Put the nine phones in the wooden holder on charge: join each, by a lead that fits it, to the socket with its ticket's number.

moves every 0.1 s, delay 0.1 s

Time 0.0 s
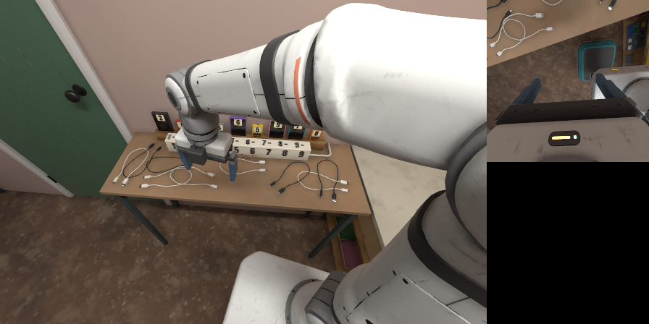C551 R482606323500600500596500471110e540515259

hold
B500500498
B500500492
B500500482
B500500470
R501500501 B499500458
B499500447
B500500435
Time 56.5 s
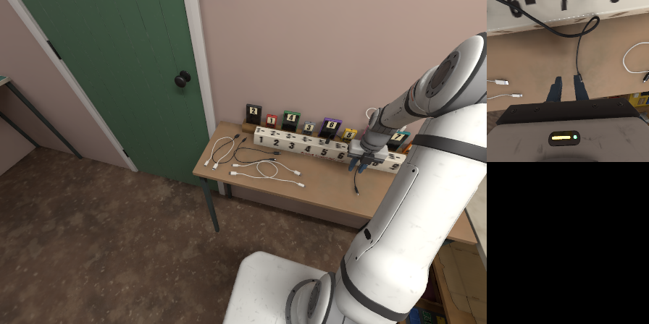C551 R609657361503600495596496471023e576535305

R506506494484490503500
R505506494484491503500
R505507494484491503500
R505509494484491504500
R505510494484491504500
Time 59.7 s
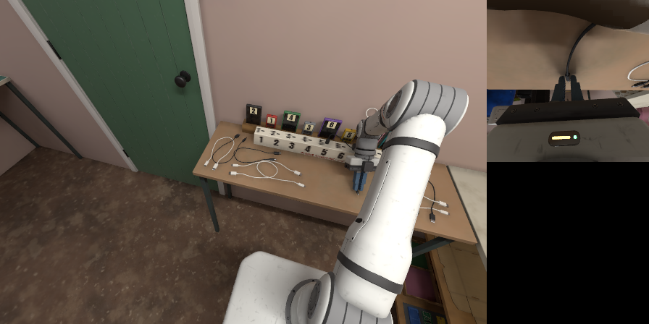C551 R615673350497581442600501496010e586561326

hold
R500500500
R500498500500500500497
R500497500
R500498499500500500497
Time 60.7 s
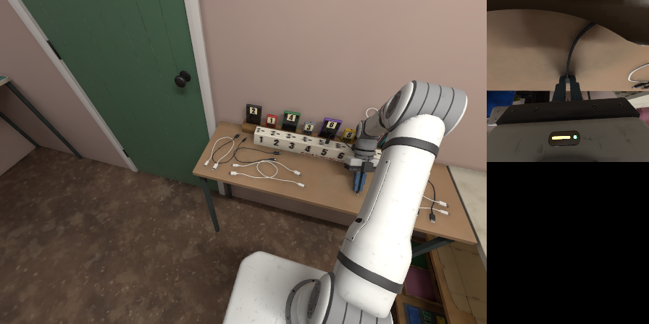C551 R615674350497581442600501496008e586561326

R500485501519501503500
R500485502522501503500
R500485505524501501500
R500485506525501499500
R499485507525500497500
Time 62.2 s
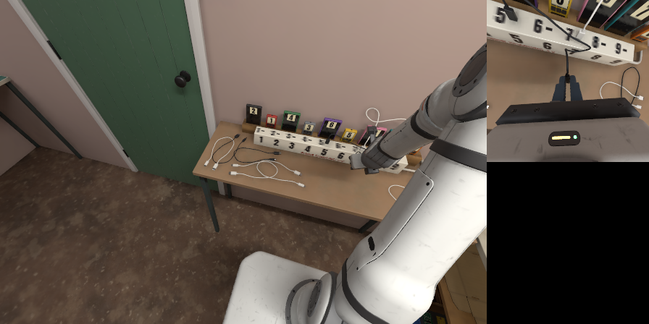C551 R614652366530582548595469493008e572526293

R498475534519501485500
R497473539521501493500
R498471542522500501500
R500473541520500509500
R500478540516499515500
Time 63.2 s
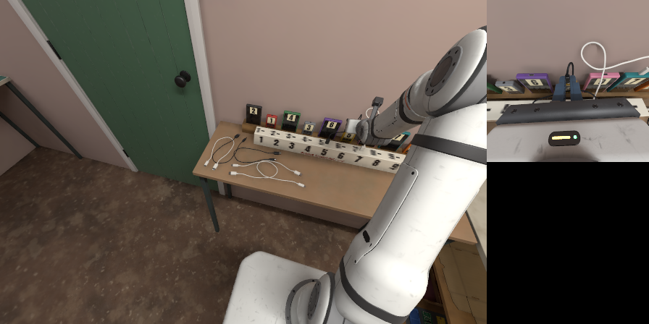C551 R615636403525555580597493475008e573531302

R505510508498502506500
R502507503
R500504501
hold
hold
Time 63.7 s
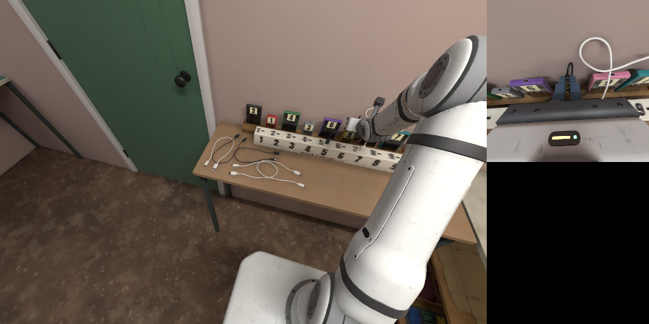C551 R616640407522558578596500473008e576535306

hold
hold
R496503501
R492506502
R493507502
R498504501
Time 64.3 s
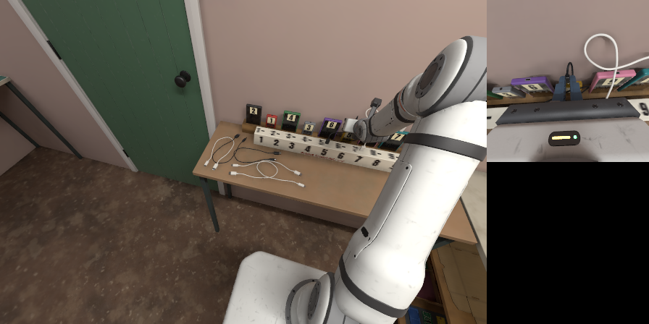C551 R614641407522558578596499473008e575536307

R505502499
R510500497
R508500498
hold
R499501500
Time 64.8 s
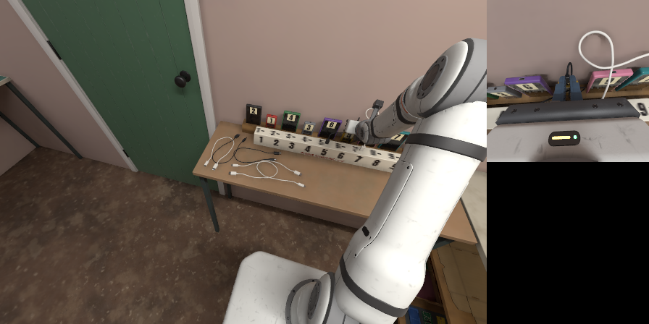C551 R617642407522558578596500473008e576537308

R499502500
R500503499
R500505499
R500509499
R500512499
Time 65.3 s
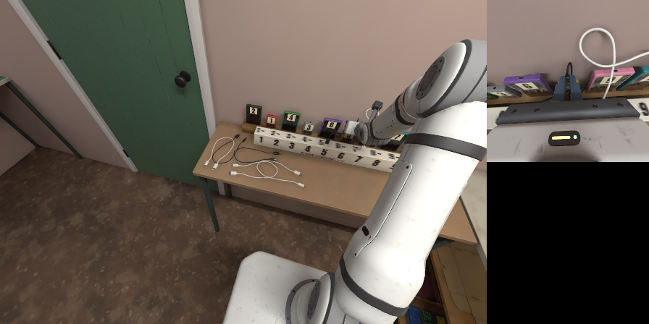C551 R617643407522558579596500473008e577537308

R500512499
R500511499
hold
R500507499
R500504500
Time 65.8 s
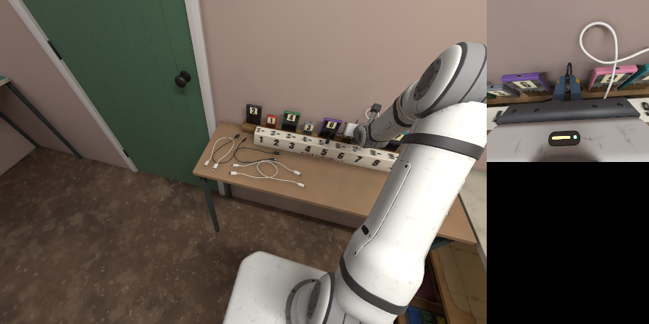C551 R617645407523557579596499473008e578538310

R500500500
hold
hold
R500499499500500500510
hold
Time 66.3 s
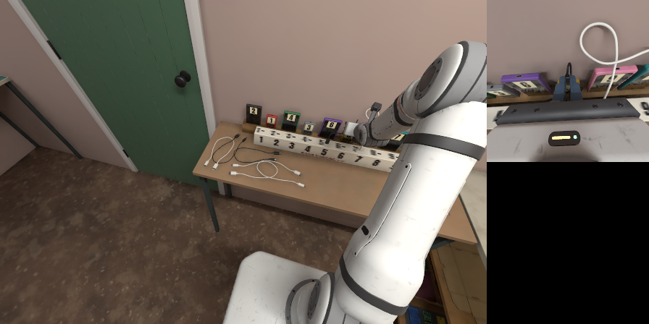C551 R617645407522558578596499473008e577538309

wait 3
R500500500
hold
hold
R498493491499500500500
R495486481498499499500
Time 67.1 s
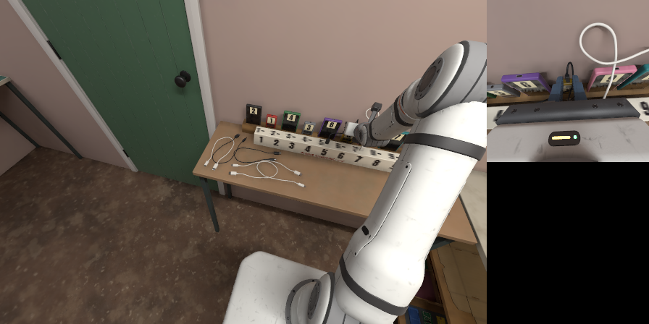C551 R616645406522558578596499473018e577538309

R491480468496497496500
R488480459492494492500
R489483455488492489500
R493487455486491487511
R502494458485491487500
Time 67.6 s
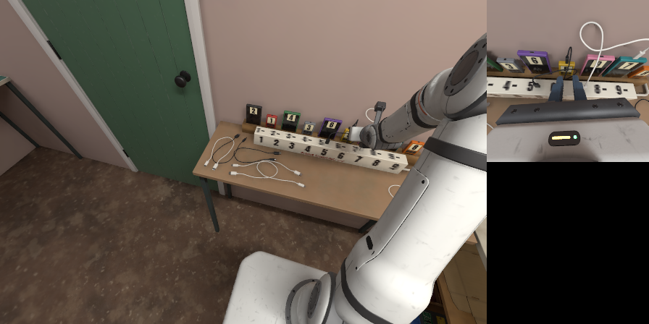C551 R612635388523565572597484483018e571527295

R512500462485491487500
R521505467484492488500
R526508472484493488500
R530510477484493488500
R532511480483493488500
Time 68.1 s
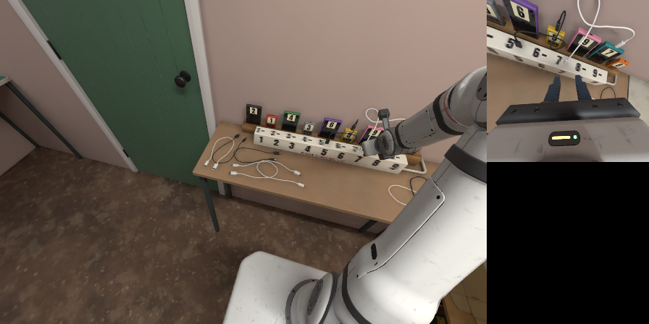C551 R620637370529577557592461505029e569522285

R533512483483492489500
R532512484483492490500
R532511485483491491500
R531510486483491492500
R528510487484492493500
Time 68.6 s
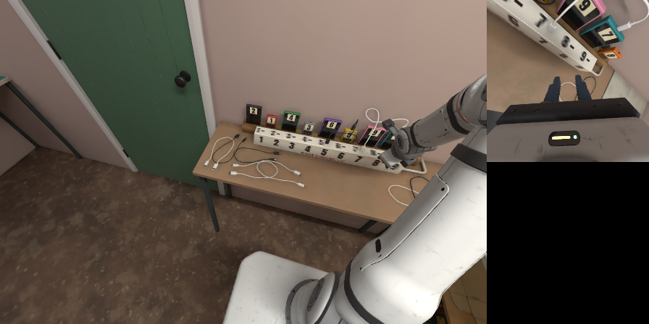C551 R637643362537585537581451532029e576525288

R525508489486493493500
R517505492490495495500
R510502495494497498500
R504501497
hold
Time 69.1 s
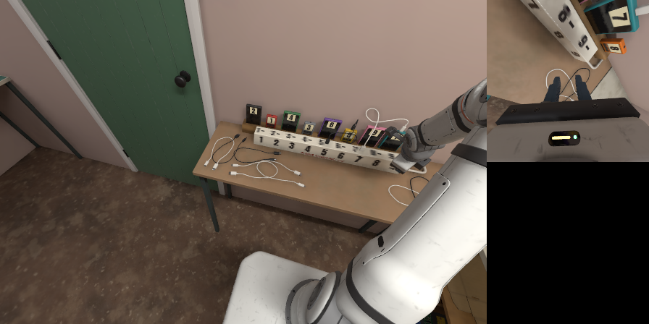C551 R646646358540588525573453549029e581529292

R500500500500500499500
hold
hold
R510503495497498499500
R521507490492497498500
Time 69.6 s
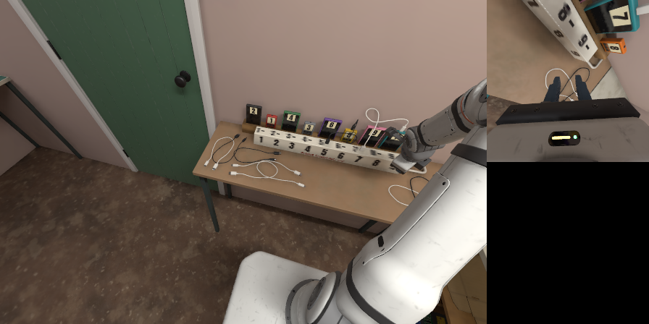C551 R647646358541588524573452549029e581529292

R529510486488495497500
R530511486486493496500
R529510485485492495500
R528509486485492495500
R527509486484492496500
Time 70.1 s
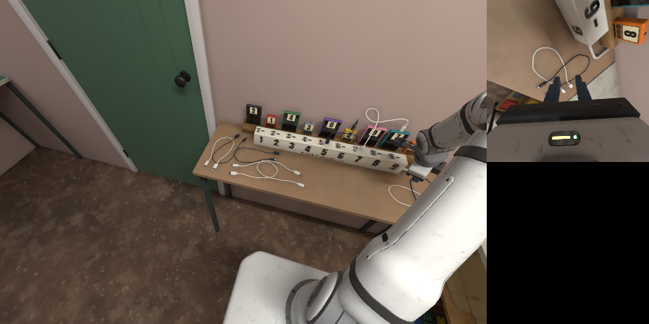C551 R661651351545589509563461567029e588534295

R527510487484492497500
R526511488484492497500
R526512488484492498500
R527513487484492498500
R528514487485493498500
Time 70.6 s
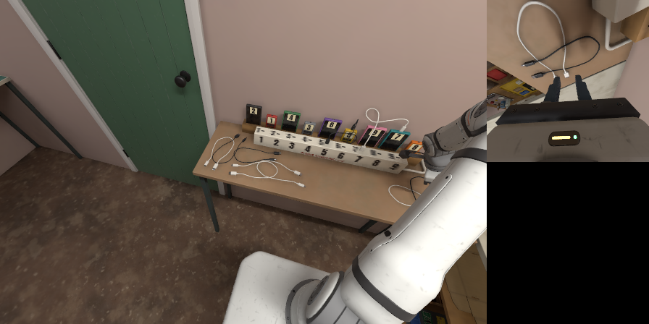C551 R675657344549587491551481584029e597542300

R525516488486494499500
R521517489487494500500
R514515493491496500500
R507511497495497500500
R501505499497499500500
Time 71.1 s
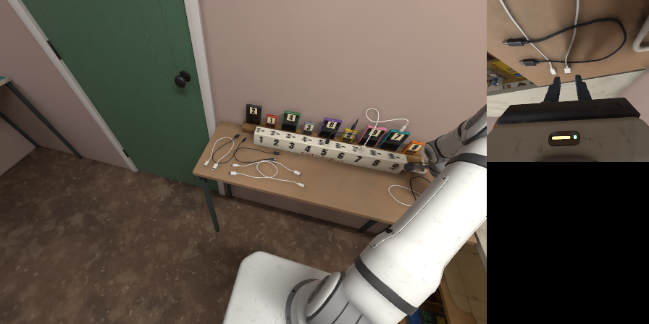C551 R685665340551583478542499591029e605552305

hold
R499500501500500500500
hold
R502501499
R509509496500501499500
R516518493500502499500
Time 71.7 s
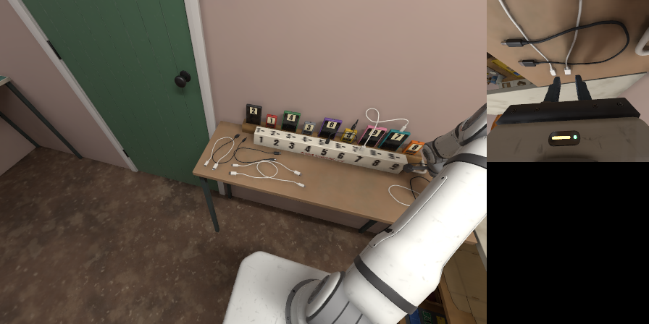C551 R686666339551583476541501591029e606554306

R513521494
R506516497
R501509499
R500505500
hold
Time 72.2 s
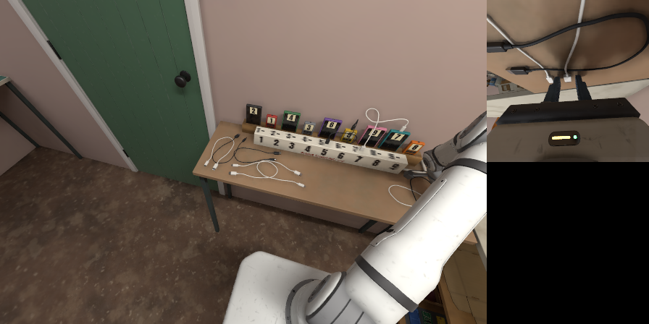C551 R691674337551582475543500590029e611560307

R500500500
R500500500500500500471
hold
hold
hold
hold
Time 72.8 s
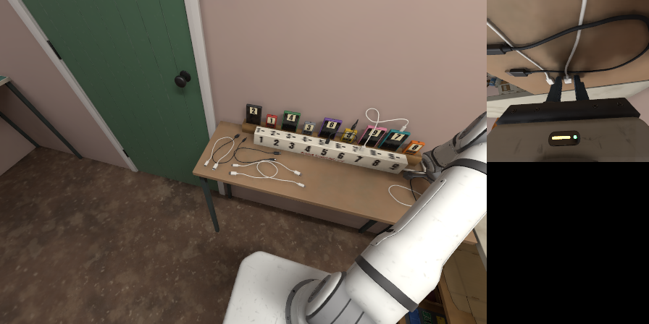C551 R691675337551582476543500590019e611561307

hold
hold
hold
R500490500504502499500
R499480501510504497500
R494473504516507497500
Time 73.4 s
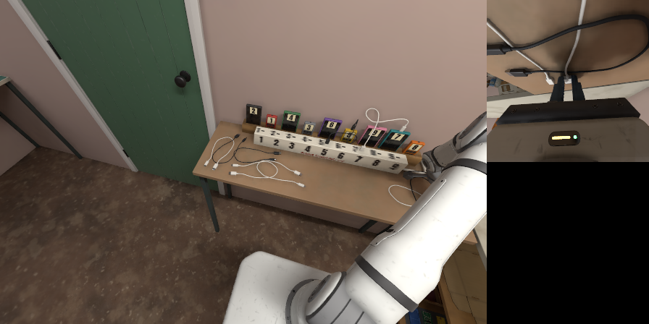C551 R690674337552582476543499590014e611560307

R488474508519508498500
R485476512521509499500
R483480513521509499500
R482483513521509501500
R482485514521509502500
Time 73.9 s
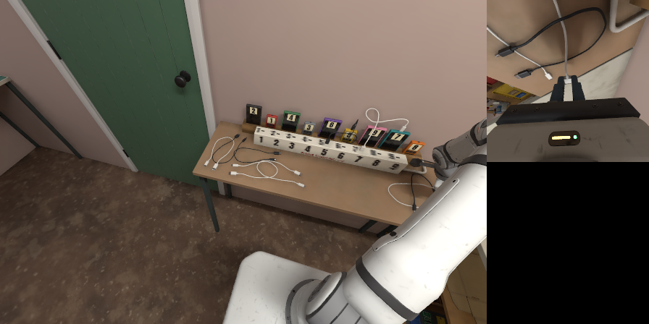C551 R685661342553585497555468577014e604546300

R482486514521509503500
R482487514521509504500
R482488513521509505500
R482490513520509506500
R483490513520509507500
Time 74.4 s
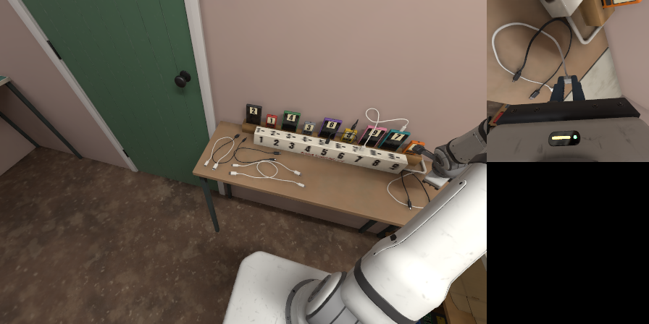C551 R675654348550584520568447550014e597538294

R483490513520509508500
R483490513520509508500
R483491513519509509500
R483492514519508511500
R482493515519508512500
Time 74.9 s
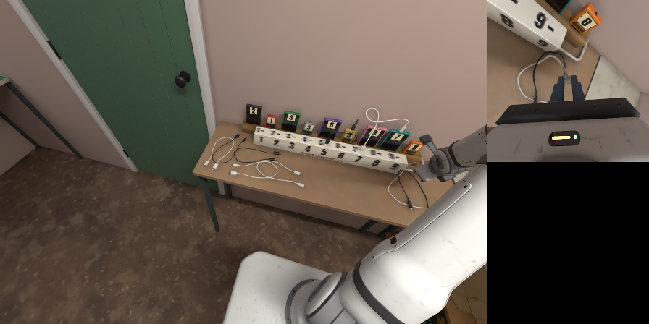C551 R667649355544580542582445518014e593533290

R483492516518507513500
R484492518518507513500
R486493520518507513500
R490496523517506514500
R496501526516506515500
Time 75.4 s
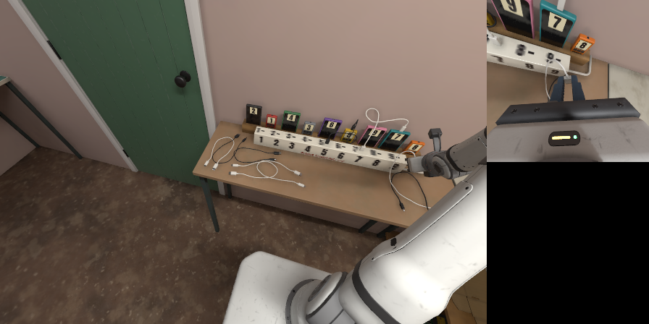C551 R658645364534571561593464491014e592532289

R502505527516506515500
R505509525515505514500
R506511521512504513500
R505510515508503510500
R503507509505502506500
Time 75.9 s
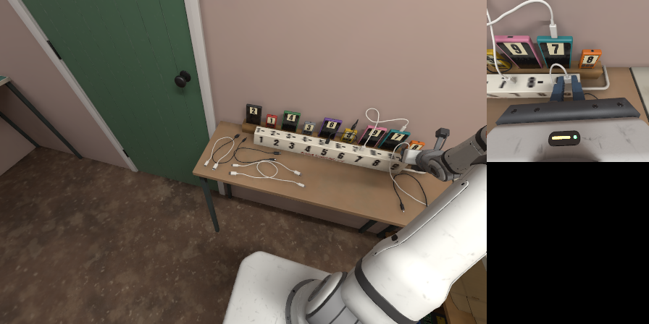C551 R659648377523561576597493476014e600540295

R501505504
R500504501
R499502500
hold
R500500500
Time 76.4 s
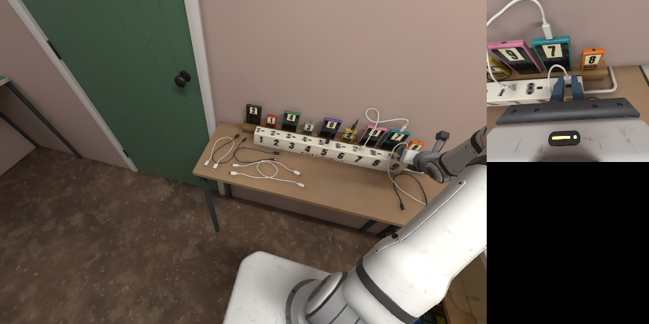C551 R659651379522559578596500474014e602543297

hold
hold
R499503499
R498506499
R499507500
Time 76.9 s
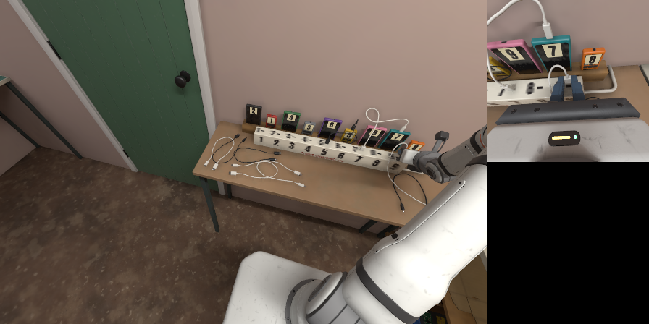C551 R659652379522559578596500474014e602544297

R500507500
R500506500
R499506500
R499509501
R499511501
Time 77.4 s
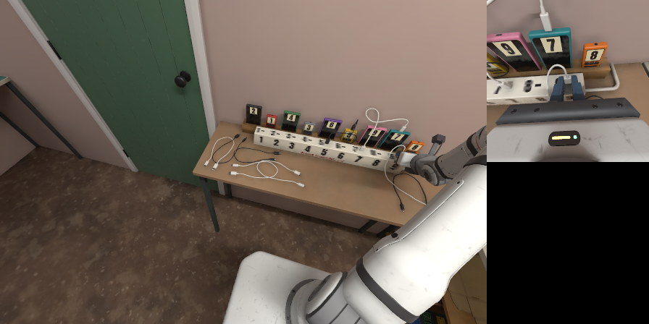C551 R659655379522558578596499474014e604545298

R499511501500500501500
R499509500
hold
hold
R499503501
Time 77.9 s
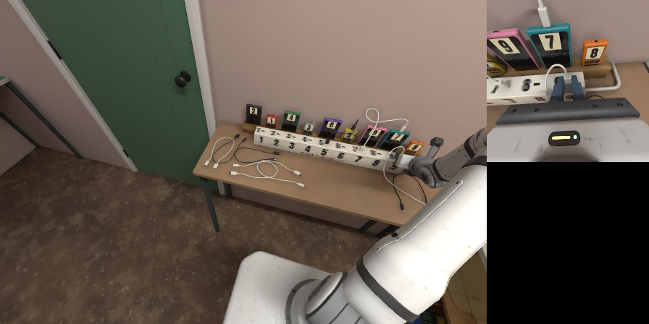C551 R659656379522557579596500473014e605547299

R499500501
R499499501
hold
hold
R499499500500500500514
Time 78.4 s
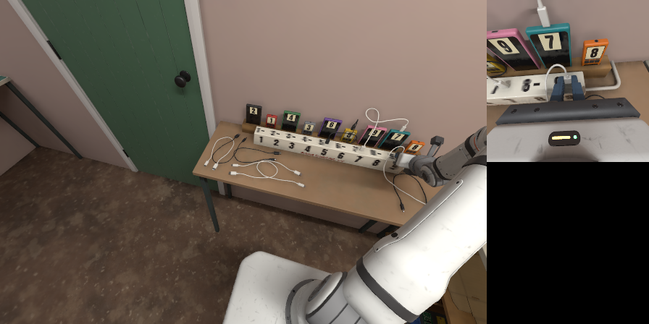C551 R659656379522558578596500473014e604546298

R499499500500500500510
hold
hold
R500499500
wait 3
R497493491
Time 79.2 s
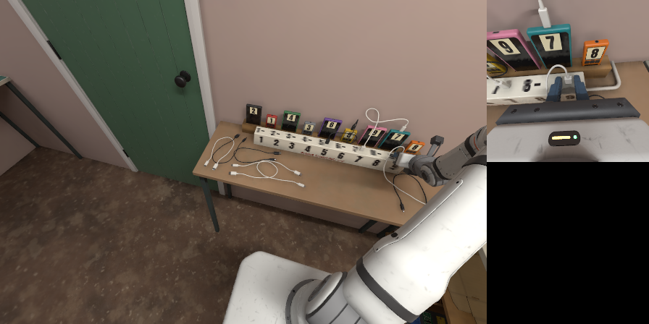C551 R659656379522558578596500473024e604546298

R494486482499500499500
R492482475494502497500
R492485474487504494500
R495489476483506493500
R498493477482506493505
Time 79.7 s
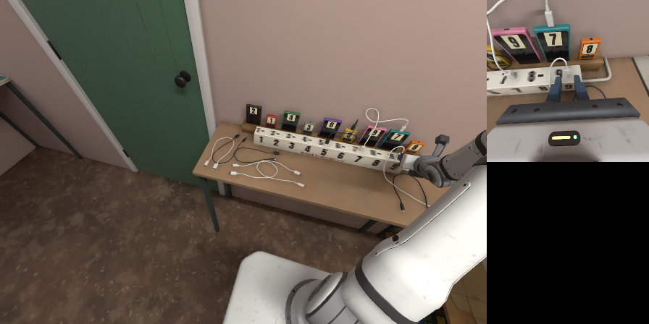C551 R656650370527564572595493471024e598538293

R502498478482506494500
R504501480482505495500
R507503482481506496500
R509504483481506497500
R508504484483505498500
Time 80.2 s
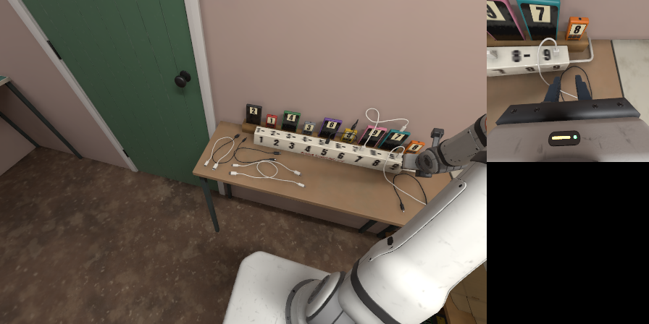C551 R657648359540579546590473467029e589532291

R506504486485504500500
R503503491489503500500
R502502495493502500500
hold
R501499499
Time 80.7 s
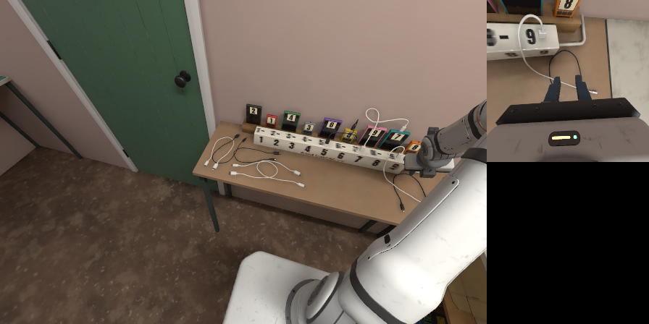C551 R660650353544587524588464468029e589533293

hold
hold
R504502494495501500500
R507505489490501501500
R509507485485501502500
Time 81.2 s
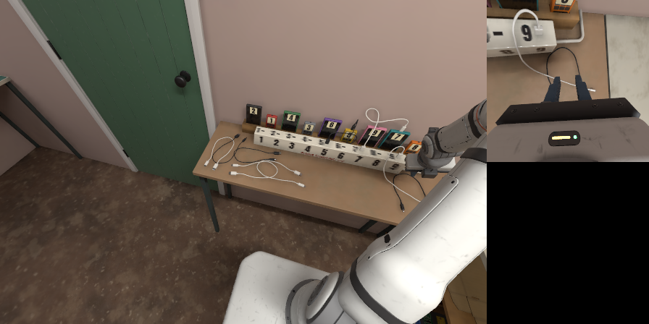C551 R661650352544588519588463469029e589533294

R510508482482501503500
R509508482481502504500
R509508483481502506500
R509507485482501507500
R509507485482501508500
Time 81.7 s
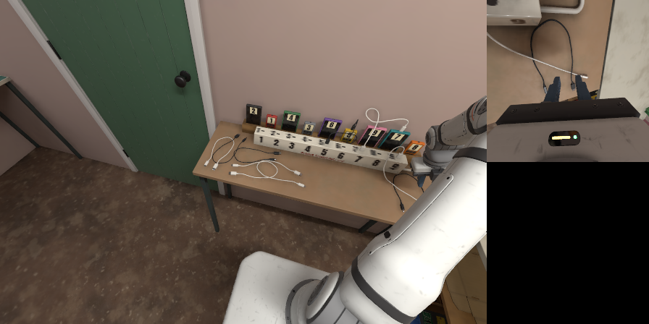C551 R666654343537592489590462479029e594539299

R508507484483502510500
R508508485484503511500
R508508484485503512500
R507509484486503513500
R508510484487503515500
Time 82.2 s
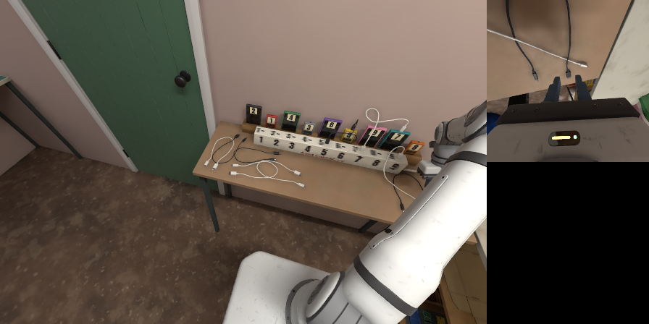C551 R670658335518591462596475485029e604551305

R508511485489503516500
R507513488491503515500
R506513490493503513500
R503511494495502509500
R502508496497501506500
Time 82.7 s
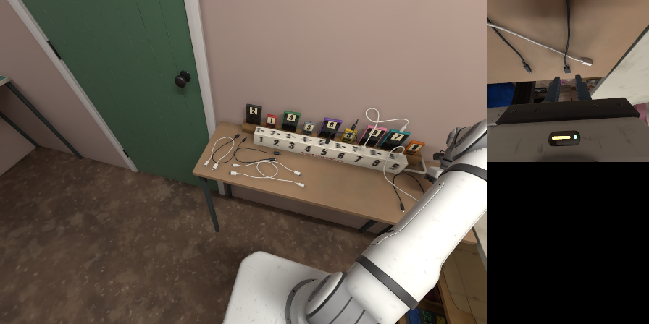C551 R674664329493584446598498483029e615567308

hold
hold
hold
hold
R505499494507498499486
R511499488514496498500
